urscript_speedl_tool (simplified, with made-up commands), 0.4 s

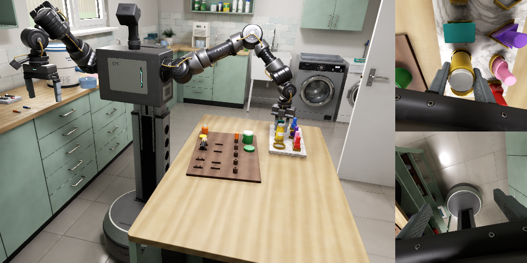R -561 341 1065, 0 100 0, -96 0 29, 110. L 446 576 1388, 0 100 0, 88 0 -48, 39. Base. Camera 665, 1 40 92, 100 -3 0

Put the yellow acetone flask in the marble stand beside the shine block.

right: speedl(in_tool([0.000, 0.000, 0.000, 0.00, 0.00, 0.00]), a=5)
right: rq_move(0)
left: speedl(in_tool([-0.001, 0.001, 0.029, 0.00, 0.00, 0.00]), a=5)
left: rq_move(252)
set_base([0.000, 0.000, 0.000])
